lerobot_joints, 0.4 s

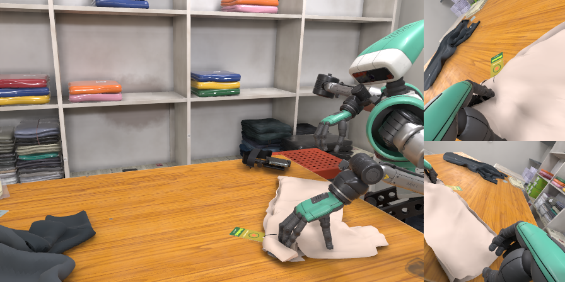R joints 119 11 -81 135 58 -79 98, 300 163 126, -1 29 -96, 81 57 16, 28, tips 15 25 124, 21 69 125, 4 68 125, -12 69 122, -28 71 109. L joints -43 37 81 116 78 -70 -11, 283 620 18, 0 5 -100, -95 -31 -2, 91, tips 16 4 125, 21 -101 126, 5 -102 125, -13 -98 122, -28 -97 106. Torso joints 108. Camera 172 1434 484, 39 -88 -27, -91 -41 1
{"right_j1.pos": 119.0, "right_j2.pos": 11.2, "right_j3.pos": -81.1, "right_j4.pos": 134.7, "right_j5.pos": 58.0, "right_j6.pos": -78.9, "right_j7.pos": 97.5, "right_grip.pos": 29, "right_thumb_x.pos": 15.1, "right_thumb_y.pos": 25.2, "right_thumb_z.pos": 124.4, "right_index_x.pos": 21.2, "right_index_y.pos": 68.6, "right_index_z.pos": 125.3, "right_middle_x.pos": 3.7, "right_middle_y.pos": 68.4, "right_middle_z.pos": 125.2, "right_ring_x.pos": -12.5, "right_ring_y.pos": 68.6, "right_ring_z.pos": 121.7, "right_little_x.pos": -27.7, "right_little_y.pos": 70.6, "right_little_z.pos": 109.5, "left_j1.pos": -42.5, "left_j2.pos": 37.3, "left_j3.pos": 81.4, "left_j4.pos": 115.6, "left_j5.pos": 77.5, "left_j6.pos": -70.3, "left_j7.pos": -10.9, "left_grip.pos": 95, "left_thumb_x.pos": 15.9, "left_thumb_y.pos": 4.1, "left_thumb_z.pos": 125.3, "left_index_x.pos": 21.4, "left_index_y.pos": -101.4, "left_index_z.pos": 125.7, "left_middle_x.pos": 5.2, "left_middle_y.pos": -102.2, "left_middle_z.pos": 124.8, "left_ring_x.pos": -12.6, "left_ring_y.pos": -98.1, "left_ring_z.pos": 121.9, "left_little_x.pos": -27.7, "left_little_y.pos": -97.4, "left_little_z.pos": 106.0, "t1.pos": 108.0}

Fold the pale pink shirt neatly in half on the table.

{"right_j1.pos": 119.1, "right_j2.pos": 11.0, "right_j3.pos": -81.1, "right_j4.pos": 134.4, "right_j5.pos": 58.1, "right_j6.pos": -78.9, "right_j7.pos": 97.4, "right_grip.pos": 29, "right_thumb_x.pos": 15.2, "right_thumb_y.pos": 25.0, "right_thumb_z.pos": 124.9, "right_index_x.pos": 21.1, "right_index_y.pos": 69.2, "right_index_z.pos": 125.4, "right_middle_x.pos": 3.7, "right_middle_y.pos": 68.3, "right_middle_z.pos": 125.3, "right_ring_x.pos": -12.4, "right_ring_y.pos": 69.4, "right_ring_z.pos": 122.1, "right_little_x.pos": -27.8, "right_little_y.pos": 70.6, "right_little_z.pos": 109.5, "left_j1.pos": -42.3, "left_j2.pos": 39.1, "left_j3.pos": 81.1, "left_j4.pos": 111.8, "left_j5.pos": 78.7, "left_j6.pos": -70.8, "left_j7.pos": -13.9, "left_grip.pos": 96, "left_thumb_x.pos": 14.7, "left_thumb_y.pos": 5.9, "left_thumb_z.pos": 125.2, "left_index_x.pos": 20.9, "left_index_y.pos": -102.0, "left_index_z.pos": 125.7, "left_middle_x.pos": 4.3, "left_middle_y.pos": -102.0, "left_middle_z.pos": 125.9, "left_ring_x.pos": -12.8, "left_ring_y.pos": -98.4, "left_ring_z.pos": 121.9, "left_little_x.pos": -27.8, "left_little_y.pos": -97.3, "left_little_z.pos": 105.5, "t1.pos": 107.8}
